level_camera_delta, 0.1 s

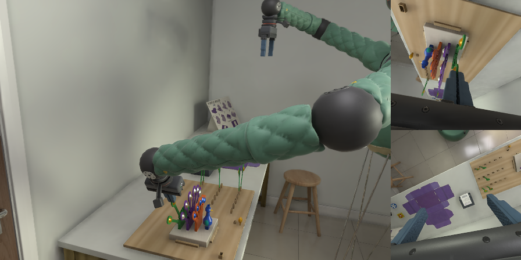R 342 24 1498, 0 100 0, -49 0 -87, 110. L -64 488 915, 19 81 55, -95 0 31, 2. Camera 688, 1 26 96, 100 -3 0

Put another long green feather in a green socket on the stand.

R500500500500500500500 L502508505500500500498
